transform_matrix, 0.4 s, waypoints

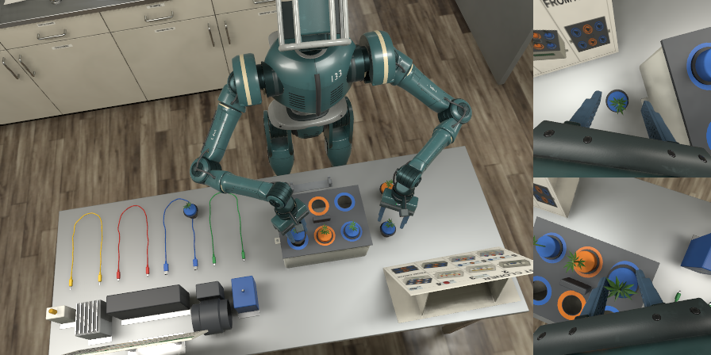R 504 -135 217, 28 18 -94, 54 -84 0, 45. L 490 191 136, 32 -20 -93, -50 -86 1, 66. Base. Camera 980 -193 1617, -44 -1 -90, 15 99 -8
right matrix: 0.795 0.537 0.283 0.504 0.505 -0.844 0.183 -0.135 0.337 -0.002 -0.941 0.217; gripper: 0.045
left matrix: 0.801 -0.503 0.323 0.490 -0.464 -0.864 -0.196 0.191 0.378 0.007 -0.926 0.136; gripper: 0.066
base: 0.000 0.000 0.000

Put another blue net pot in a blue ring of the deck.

right matrix: 0.793 0.538 0.285 0.503 0.507 -0.843 0.182 -0.135 0.338 0.001 -0.941 0.180; gripper: 0.035
